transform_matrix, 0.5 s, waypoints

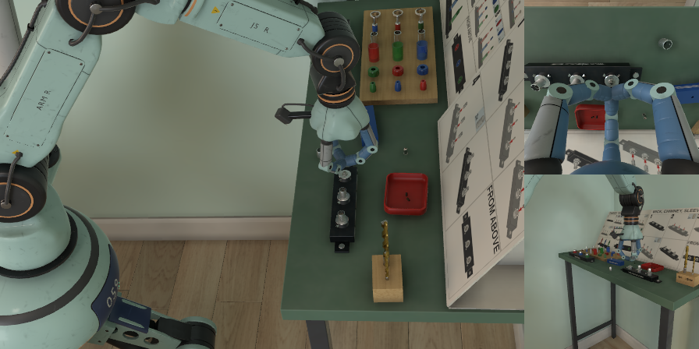R 482 118 51, 0 0 -100, 53 84 0, 0, tips 0 -7 132, 7 3 133, -7 4 133. Camera 552 -797 958, -16 70 -70, 99 8 -15
matrix: -0.845 0.535 0.004 0.482 0.535 0.845 0.002 0.118 -0.002 0.004 -1.000 0.051; gripper: 0.000; thumb: 0.000 -0.007 0.132; index: 0.007 0.003 0.133; middle: -0.007 0.004 0.133

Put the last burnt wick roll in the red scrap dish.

matrix: -0.845 0.535 0.008 0.560 0.535 0.845 0.007 0.089 -0.003 0.010 -1.000 0.061; thumb: 0.000 -0.003 0.130; index: -0.002 -0.001 0.126; middle: 0.001 -0.001 0.126
